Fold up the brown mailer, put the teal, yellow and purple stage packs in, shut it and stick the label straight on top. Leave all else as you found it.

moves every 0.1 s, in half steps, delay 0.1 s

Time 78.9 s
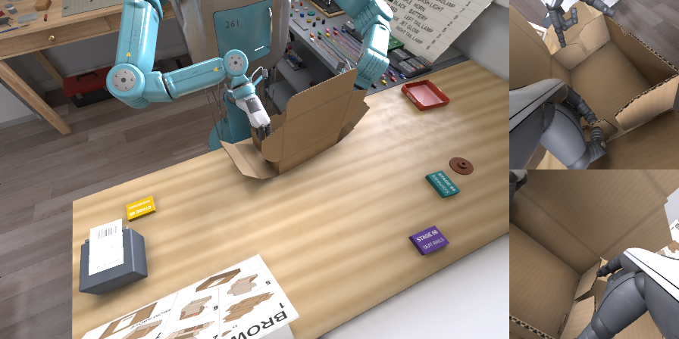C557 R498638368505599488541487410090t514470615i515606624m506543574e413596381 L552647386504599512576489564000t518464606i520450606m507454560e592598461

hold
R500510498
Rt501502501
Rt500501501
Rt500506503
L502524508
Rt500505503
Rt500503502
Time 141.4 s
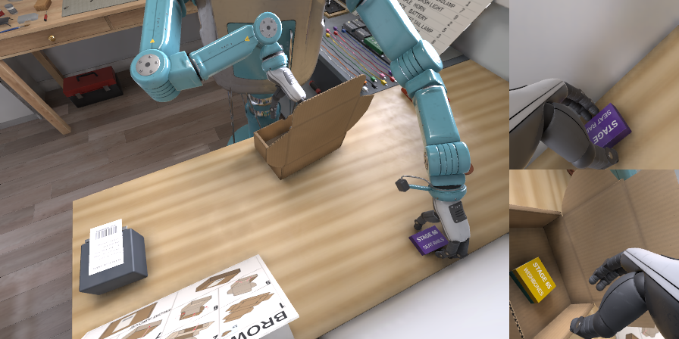C557 R514619369479594474577500437056t516511624i522582625m504582625e437585374 L603652294502600494463507593058t516490625i521416626m504416625e601596392

Lt499501500
R480494492500494500500 Lt499495500i500505500m500506500
R442484476502482498500 Lt499489500i500510500m500511500
R414478466502472498500 Lt499488500i500511500m500512500
R406474462502468498500 Lt500489500i500512500m500511500
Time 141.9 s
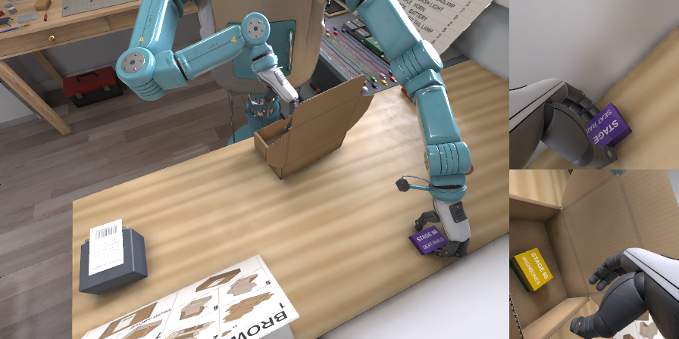C557 R504616365483595473584500446056t516511624i522582625m504582625e421582376 L603651294502600494463507593046t515485625i521423626m504424626e601596392

R410472460504464500500 Lt501497499i500502499m500501499
R412470458504458500500 Lt501489498i500505498m500502498
R432474466502466500500 Lt502481497i500509498m500504498
R466486482500482498500 Lt502480497i500511498
Lt502480497i499512498m500507499
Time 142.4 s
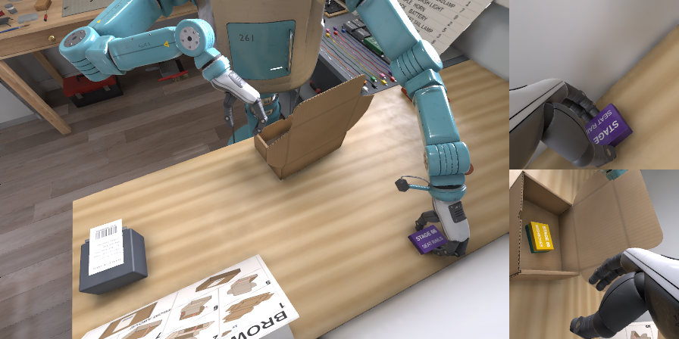C557 R486610357492595470596500473057t516511624i522582625m504582625e396575386 L603652294503600494463507593045t515484624i521424625m504424625e601596392

Li499513498
Lm500508498
R490496492502494502500 L500496500
R470486482502480502500 L500488500
R456478474502468500500 L496466514500502500500
